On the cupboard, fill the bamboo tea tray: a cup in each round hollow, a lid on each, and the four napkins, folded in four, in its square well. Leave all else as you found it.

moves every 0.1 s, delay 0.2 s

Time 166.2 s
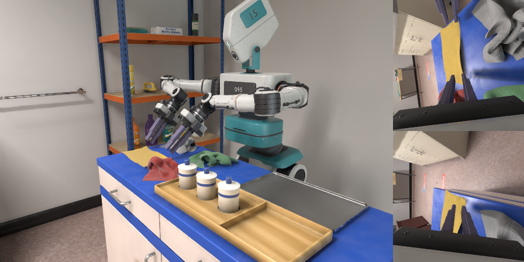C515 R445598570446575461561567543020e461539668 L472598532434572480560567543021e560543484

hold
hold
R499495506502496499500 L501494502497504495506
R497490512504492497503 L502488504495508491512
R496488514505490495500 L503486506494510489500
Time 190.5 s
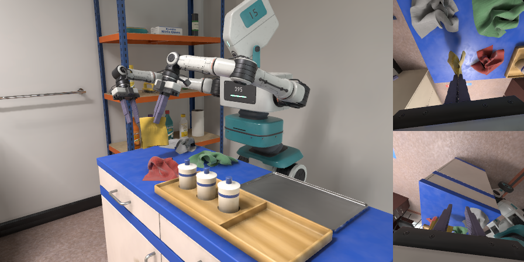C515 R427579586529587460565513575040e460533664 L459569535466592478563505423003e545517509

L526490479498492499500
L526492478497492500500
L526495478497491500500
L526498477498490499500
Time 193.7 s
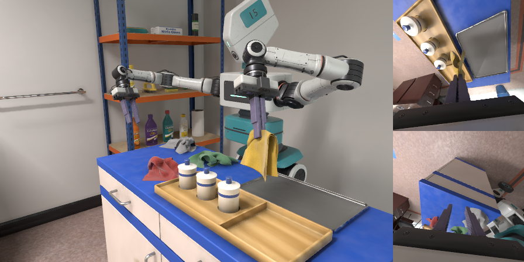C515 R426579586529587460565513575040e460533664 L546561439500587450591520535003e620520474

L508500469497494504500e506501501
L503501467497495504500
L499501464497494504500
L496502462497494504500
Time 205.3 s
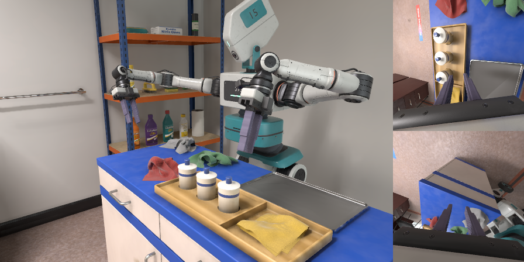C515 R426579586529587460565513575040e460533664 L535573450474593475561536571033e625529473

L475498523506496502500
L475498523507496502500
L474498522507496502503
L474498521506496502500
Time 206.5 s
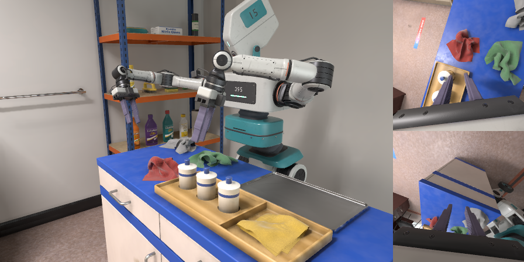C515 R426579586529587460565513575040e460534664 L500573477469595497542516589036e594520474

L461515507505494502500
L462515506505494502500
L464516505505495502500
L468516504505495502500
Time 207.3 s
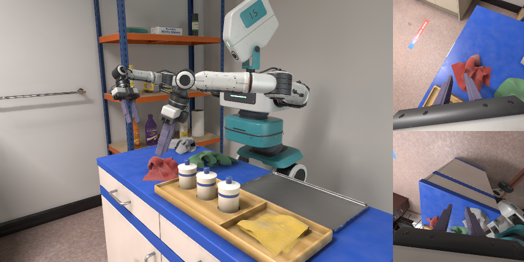C515 R426579586529587460565513575040e460534664 L469586483466594507526502596036e567528482

L491514502
L492515502500500500500
L493515501
L494515501
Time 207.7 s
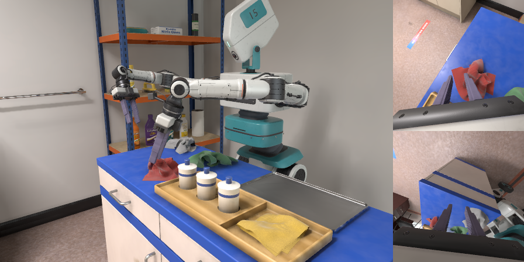C515 R426579586529587460565513575040e460534664 L463592484464593508524500597036e563532484

L494515501
L495515501
L497516501
L498515501
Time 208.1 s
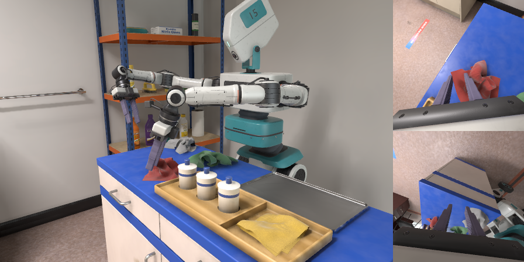C515 R426579586529587460565513575040e460534664 L461599485464593509524500597036e560536485

L499509500
hold
hold
hold
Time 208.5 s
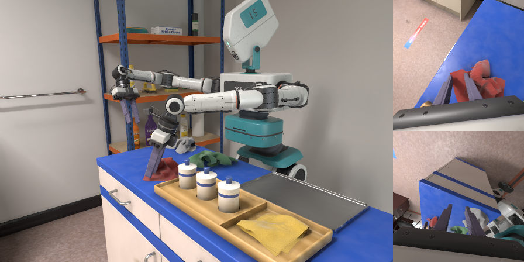C515 R426579586529587460565513575040e460534664 L460605485464593509524500597036e559539486

L500500500
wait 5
L500502501
L499504501
L498505501
L498504502
L499504501
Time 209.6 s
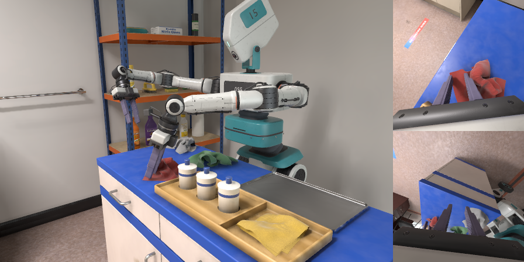C515 R426579586529587460565513575040e460534664 L460605485464593508524500597036e559539486

L499503501
L499503500
L499503500
L499504500
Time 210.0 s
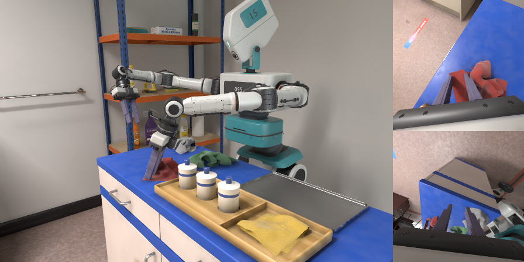C515 R426579586529587460565513575040e460534664 L459607486464593508524500597036e558540486

hold
hold
hold
L500504500500500500490
hold
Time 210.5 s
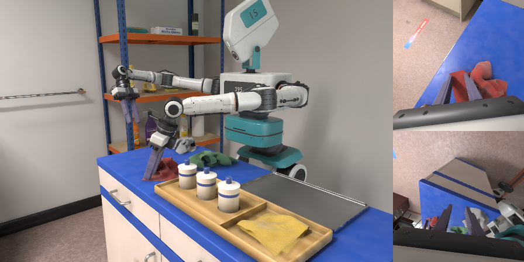C515 R427579586529587460565513575040e460534664 L458607486464593508524500597036e557540487

hold
hold
L501505500
L501505500500500499497
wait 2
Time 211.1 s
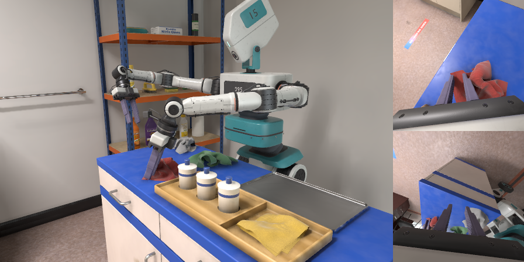C515 R427579586529587460565513575040e460534664 L458607486463593508524500597026e558540487

L501505500500500500490
hold
L501505500
hold
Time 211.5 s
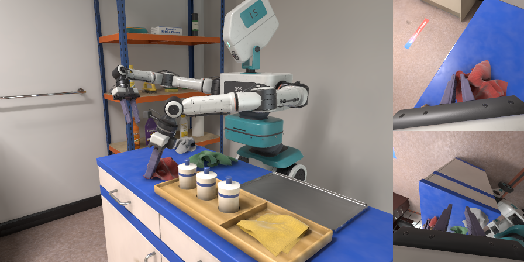C515 R427579586529587460565513575040e460534664 L458607486463593508524500597014e558540486

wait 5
L500506500
hold
L501505500
hold
hold
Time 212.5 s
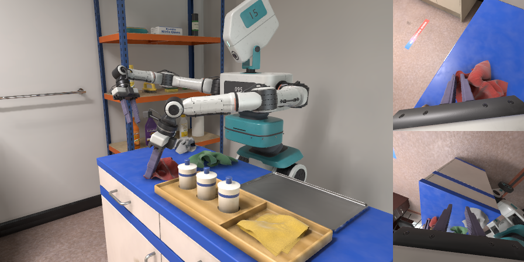C515 R427579586529587460565513575040e460534664 L458607486463593508524501597013e558540487

L501506500
hold
hold
hold
L501505500
hold
L501506500
hold
hold
hold
hold
hold
L501505500
hold
L501506500
hold
hold
hold
hold
hold
L501505500
hold
L501506500
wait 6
L501505500
hold
L501506500
hold
hold
hold
hold
L501505500500500499493
L501506500500500499493
L501506500500500499493
L501506500500500499495
hold
L501505500
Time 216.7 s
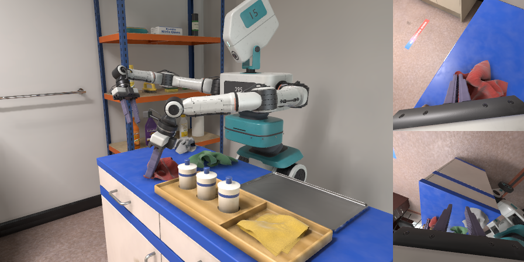C515 R427579586529587460565513575040e460534664 L458607486463593508524501597004e558540487

hold
L501506500
hold
hold
hold
hold
L501505500
hold
hold
hold
L501506500
hold
hold
hold
hold
L501505500
hold
hold
hold
L501506500
hold
hold
hold
hold
L501505500
hold
hold
hold
L501506500
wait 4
L501505500
hold
hold
hold
L501506500
hold
hold
hold
L501505500
hold
hold
L501506500
hold
hold
hold
R500500499499500499500 L501497501501499498500
R500500499499501498500 L502489502501498498500
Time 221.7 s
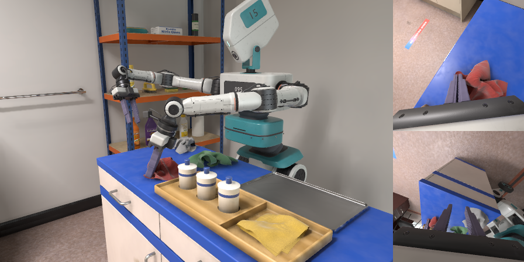C515 R427579586529587460565513575040e460534664 L458607486463593508523501597002e558540487

R500500500499501498500 L501481503501498499500
R500499500498501498500 L502479503501498499500
R500499499 L502479503501498499500
R500499499498501498500 L503480504501498498500
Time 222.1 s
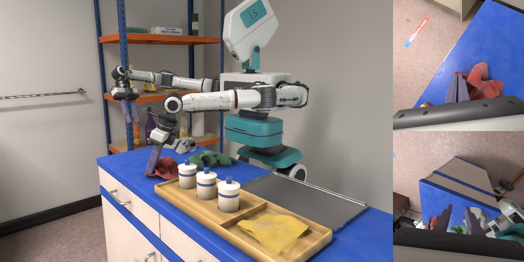C515 R427579586531586458565513575040e460534664 L459603487465593508521499598002e557538487

R501499499 L503479504501498499500
R501500500498500498500 L503479505501498499500
R501499499498500498500 L503479505501498498500
R501499498498501498503 L503479505501497498500
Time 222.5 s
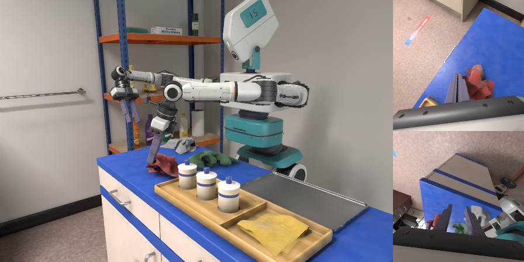C515 R427579586532584456567513573040e460535665 L460593488466594509518498598002e558533488

R502498498498501497500 L504478505503493499500
R503498498497501496500 L505477506505488499500
R503498497497501495500 L506476507505486498500
R503499497497501495500 L506476509505486498500
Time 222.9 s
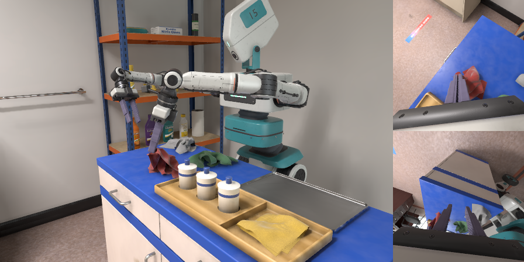C515 R427578585535581453568513572043e460535665 L461584491468594509512495599002e558528488

R505498496497501495500 L507476509506486498500
R506497496496501495504 L508476509506486498500
R506498495496501495500 L508476510505486498500
R506498495497500495500 L508476510505486498500
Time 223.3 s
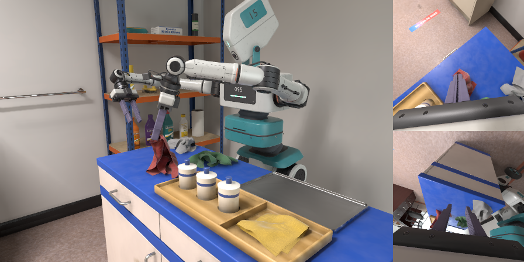C515 R429578584539577449570511571043e460537665 L464574494468594509493488599002e560522489

R506498495497500495500 L508477510506486498500
R507498494497501495503 L508478509506486498500
R506499495497501495500 L507480509505486498500
R505498495496501495500 L507482509506486498500
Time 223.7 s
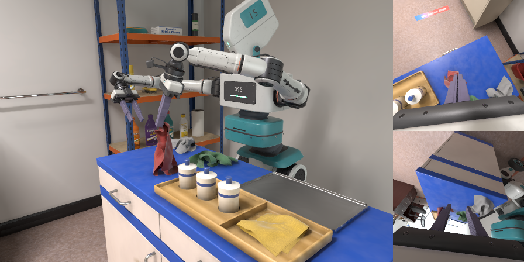C515 R432576581545570444571509570047e460538665 L468563498469594511469479593002e562517489

R505499495497501496500 L506484508506486498500
R505500495498501497500 L505486507506485497500
R506499495498500497500 L505486507506485496500
R505499496498500497503 L505486507507486496500
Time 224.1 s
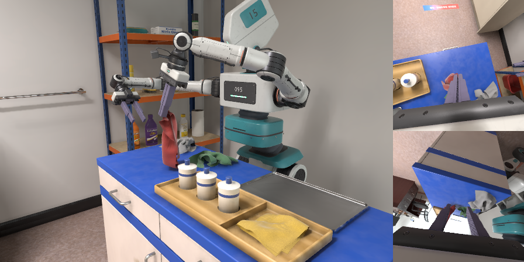C515 R434576579549564441573508568050e460540665 L470555502469594512451473583002e564512490

R505500496498500497500 L505486507507486496500
R505500495498500497500 L505486507506485496500e500489507
R505499495498500498500 L505486507506485496500
R505499495498500498500 L505486507507485496500
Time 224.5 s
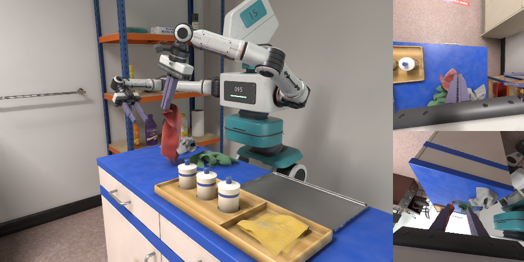C515 R436575577552560439573506568050e460542666 L473548505471595515431469565002e563509493

R505499496498500497500 L505488507507485496500
R505500495498500497500 L505488507506486496500
R505500495498501497500 L505488507506486496500
R505499495498501497503 L505488506507485496500
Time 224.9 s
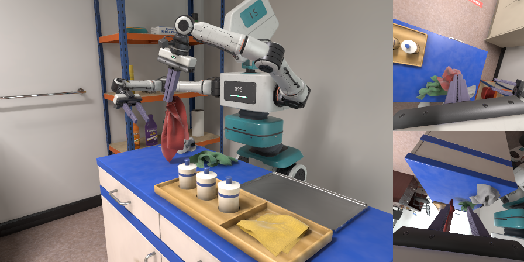C515 R439575575554556437573506568053e460543666 L475542508473595518416468544002e563505495

R505499496499500497500 L505488506507485496500
R505500496499500497500 L505489506506486496500
R505500495498500497500 L504490506506486496500
R505499495498500498500 L504490506507485496500
